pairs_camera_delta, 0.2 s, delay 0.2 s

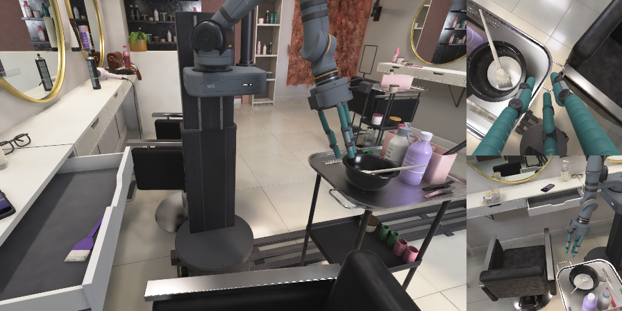R 321 -11 694, 32 94 12, -6 15 -99, 35. Camera 1261, 1 -89 -45

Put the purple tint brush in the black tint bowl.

position x=-101 y=+11 z=-20 rotation rx=+0.5 ry=-13.7 rz=-2.1 grip=-1
